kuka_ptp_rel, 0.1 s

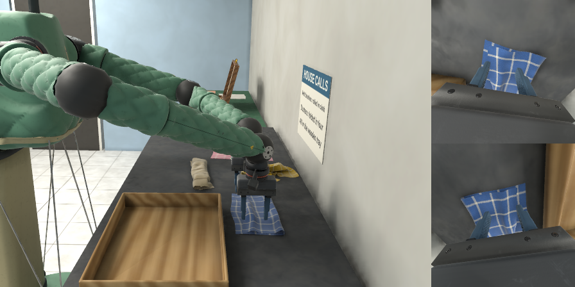R joints 91 52 -114 88 92 -67 -55, 842 -416 892, 0 0 -100, -100 -1 0, 55. L joints 73 2 -86 69 72 -86 -23, 832 -221 891, 1 0 -100, 100 1 1, 55. Torso joints 758. Base. Camera 720 -1458 1431, 0 96 -29, 100 0 2

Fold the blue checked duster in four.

R: PTP_REL {A1 0.12, A2 0.07, A3 -0.01, A4 0.22, A5 -0.24, A6 -0.03, A7 1.22}
L: PTP_REL {A1 0.08, A2 0.13, A3 0.08, A4 0.24, A5 0.05, A6 -0.13, A7 0.07}
